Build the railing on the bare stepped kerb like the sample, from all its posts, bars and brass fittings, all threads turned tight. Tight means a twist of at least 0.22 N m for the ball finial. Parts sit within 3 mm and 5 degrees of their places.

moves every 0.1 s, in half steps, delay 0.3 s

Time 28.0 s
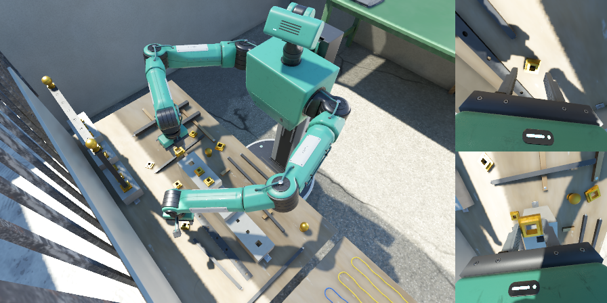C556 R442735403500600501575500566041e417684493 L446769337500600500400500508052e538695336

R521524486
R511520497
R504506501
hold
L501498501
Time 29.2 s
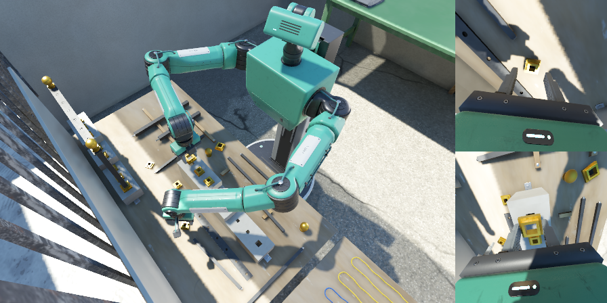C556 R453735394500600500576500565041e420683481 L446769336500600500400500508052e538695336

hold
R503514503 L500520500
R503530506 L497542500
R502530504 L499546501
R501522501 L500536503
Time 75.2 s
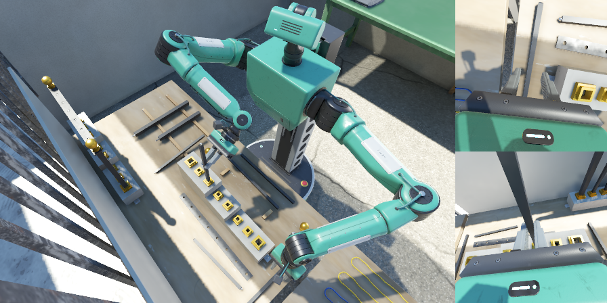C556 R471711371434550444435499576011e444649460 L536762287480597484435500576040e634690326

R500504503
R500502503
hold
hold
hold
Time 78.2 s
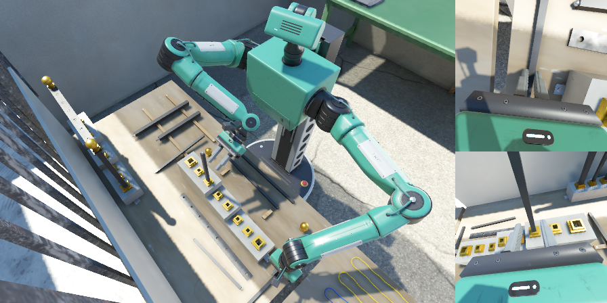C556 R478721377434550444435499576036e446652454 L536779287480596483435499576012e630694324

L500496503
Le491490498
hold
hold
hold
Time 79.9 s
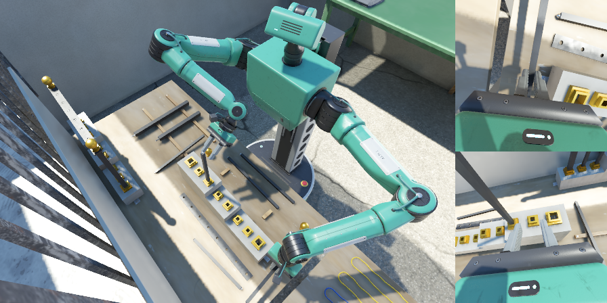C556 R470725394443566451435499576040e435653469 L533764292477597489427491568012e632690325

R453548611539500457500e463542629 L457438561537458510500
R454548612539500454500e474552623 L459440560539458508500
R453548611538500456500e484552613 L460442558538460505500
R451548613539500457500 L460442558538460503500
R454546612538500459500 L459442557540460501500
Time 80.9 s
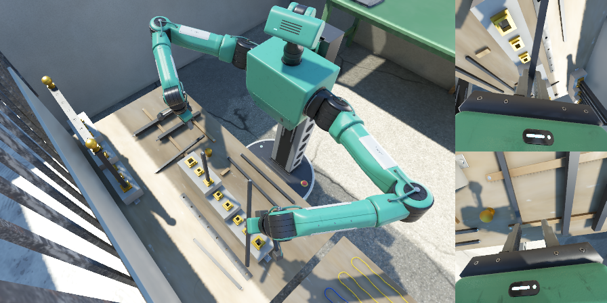C556 R442753457519597516434501575040e418681538 L508730326460585534409468472012e623682323

R476536556516500485500 L458442564538470491500
R485528535511500491500 L460452558531478490500
R492514517 L467466548524484492500
L476484535517488496500e477486498
R503500503500498500500 L490492520508494500500e487490499
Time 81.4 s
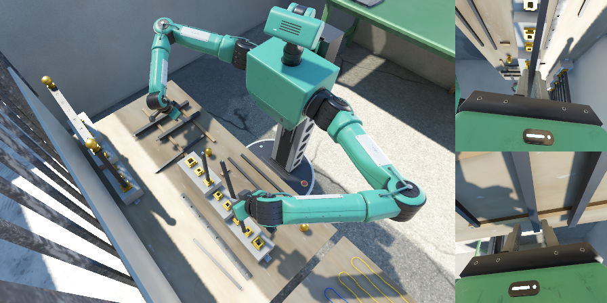C556 R434762475538587532434501575040e420687545 L497716341455574549420491441012e616678322

Le493498499
hold
hold
hold
hold
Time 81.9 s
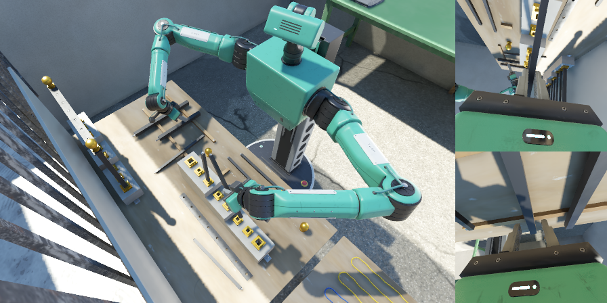C556 R434764476538586533434501575040e420687546 L492713348454571554424500435011e611675322

R503498500
R501498499 L504498501
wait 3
L501494501506500505500
L500492503518500513500
L499492504525500520500
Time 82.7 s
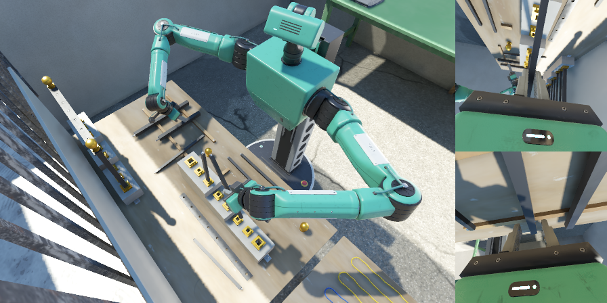C556 R433764476538586533434501575040e420687545 L493714347454571554424500435011e611676322

L500492506525500523500
L502492504525500523500
L500492503526500521500
L499490504526500521500
R501498501 L499490504525500523500
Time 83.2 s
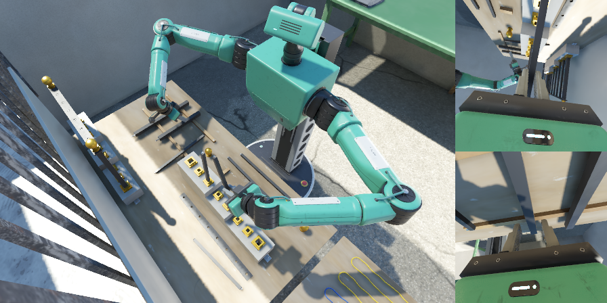C556 R433764475538586533434501575040e420687545 L492712348445552565424500435011e616685321

L501494501519500518500
L501502501509500508500
L503506503
L502508504
L501508501
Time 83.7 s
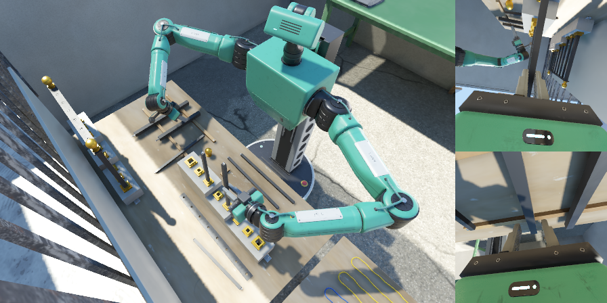C556 R434764475538586533434501575040e420687545 L492711348438527573424500435011e618693321

L501508501e496498499
L501506501e496498499
L503508503e496502499
L503510503e496506499
L503508500e496504499
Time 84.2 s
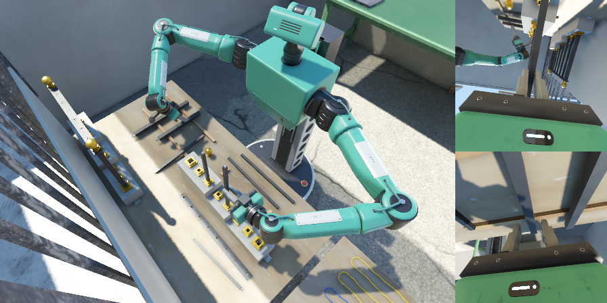C556 R434764475538586533434501575040e420687545 L492714348437526573424500435012e618694321

L503508500e496504499
L501508501e496504499
L501508501e493500499
L501508501e496502499
L501504501
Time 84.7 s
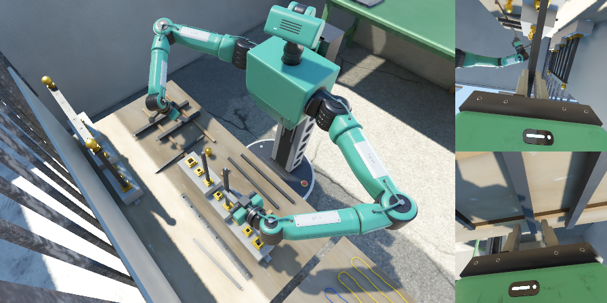C556 R434764476538586533434501575040e420687545 L492717348437526573424500435012e618695321

hold
L503498503
hold
hold
R492514490 L501518501
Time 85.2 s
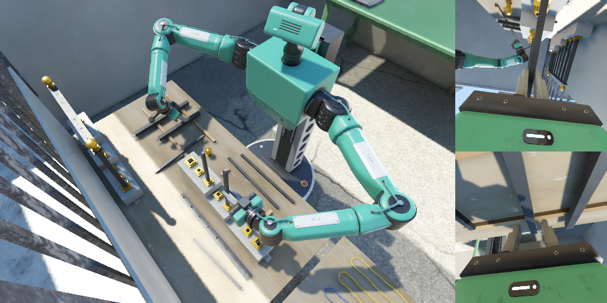C556 R434764475538586533434501575040e420687545 L492719348437526573424500435012e618695321

R482530481 L501538501
R484536482 L500542500
R492538490 L501534501
R499536499 L503518503
R500532503 L503504503500500500524
R501520501
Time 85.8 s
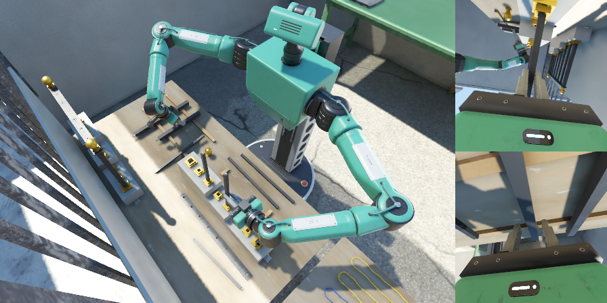C556 R431769472539586533434501575040e418689541 L492726348437526573424500435012e618698320

hold
hold
R501498501499500501460
hold
hold
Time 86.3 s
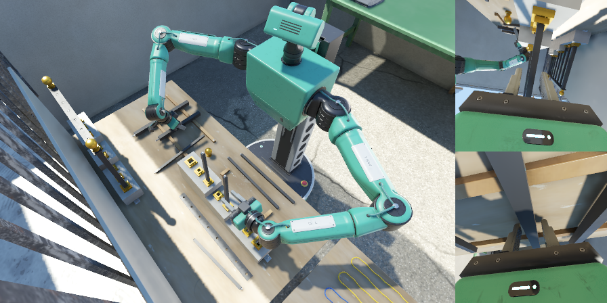C556 R430776472538586533434501575040e417692538 L492729348437526573424500435036e617699320

hold
L503496500
L515490487
L528484472
L531484469
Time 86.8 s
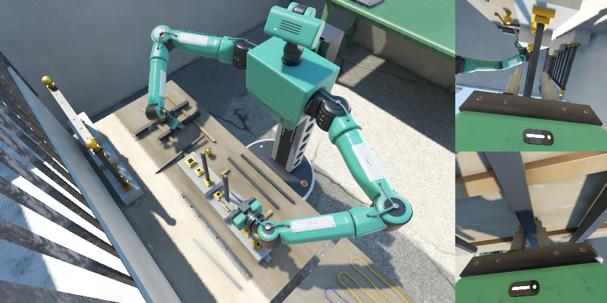C556 R430776472538587533434501575020e417692539 L492729348437526573424500435036e617699320

L524486473
L513492485
hold
hold
hold
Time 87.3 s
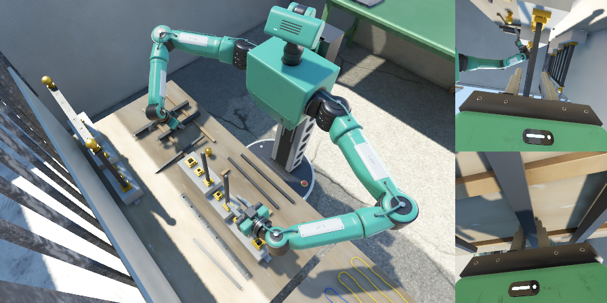C556 R430776472538587533434501575020e417692539 L498726341437526573424500435036e622698322

hold
hold
hold
hold
hold
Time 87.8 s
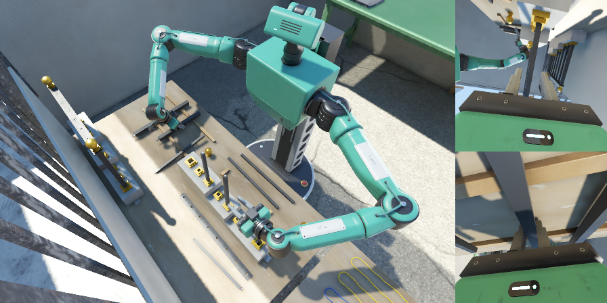C556 R430776472538587533434501575020e417692539 L498726341437526573424500435036e622698322

hold
hold
hold
hold
hold
hold
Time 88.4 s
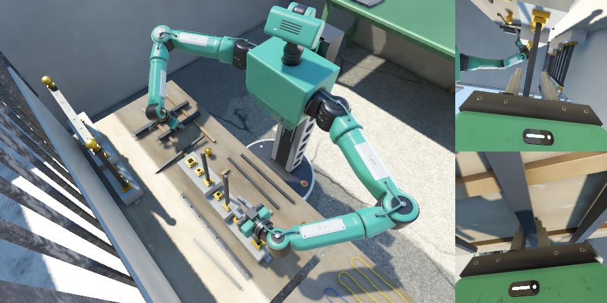C556 R430776472538587533434501575020e417692539 L498726341437526573424500435036e622698322

hold
R501472501
R501448499e503478508
R505438486496502504500e503472503
R511436470492500509500e501472493
R519430444487500518500e498470482
R523424424481500523500e497460470
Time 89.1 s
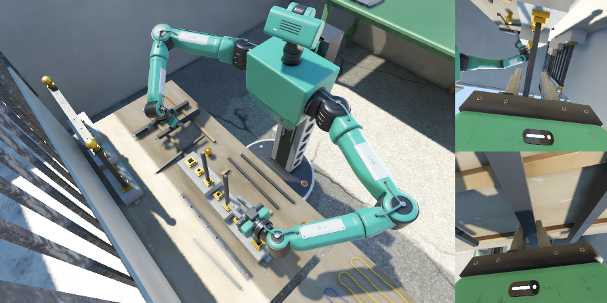C556 R430771472538587532434501575020e418690540 L498726341437526573424500435036e622698322

R527424414476500527500
R530422408472500531500
R528422407470500532500
R528424407469500534500e502450450
R528424407469500534500e506444443
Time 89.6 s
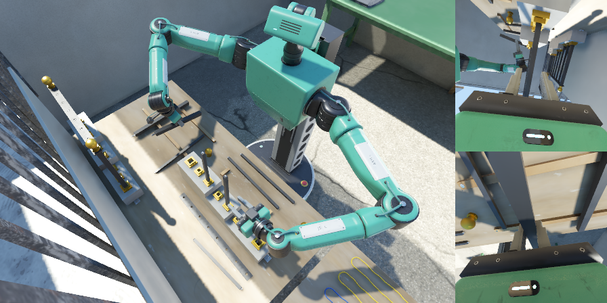C556 R436750453518597516434500575020e418678533 L498726341437526573424500435036e622698322

R527422405468500535500e511444434
R527422405468500535500e514446431
R530422405469500534500e518446427
R530424405472500531500e523446421
R528428410474500528500
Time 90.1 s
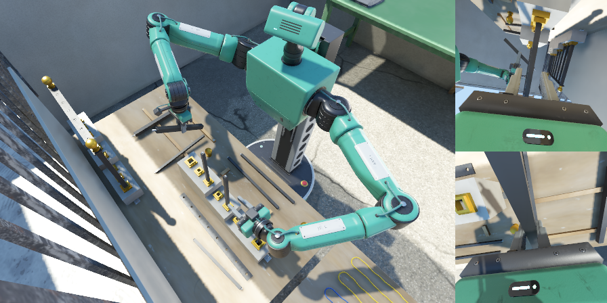C556 R443730426485598488435499576020e420663517 L498726341437526573424500435036e622698322

R526436418478498524500
R524450432482498519500
R519468450488500513500
R514484464492500509500
R506494481
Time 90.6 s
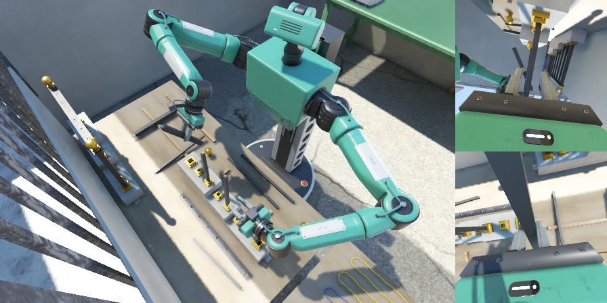C556 R449713403461586467435500576020e425652501 L498726341437526574424500435036e622698322

hold
hold
hold
hold
hold
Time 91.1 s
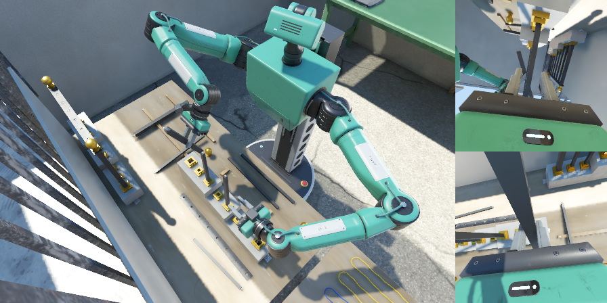C556 R452709394455581462435500576020e428649492 L498726341437526573424500435036e622698322

hold
R500498506
hold
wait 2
R500496503497500503500
R499496501489500512500
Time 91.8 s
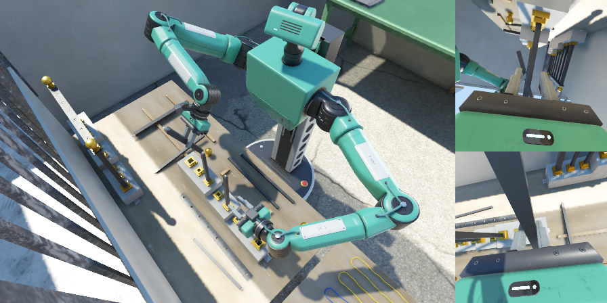C556 R452709394455581462435500576020e428649493 L498726341437526573424500435036e622698322

R497496500480500522500
R494494500477500528500e508490494
R494492500477500528500
R496492502476500527500
R496494502477500525500
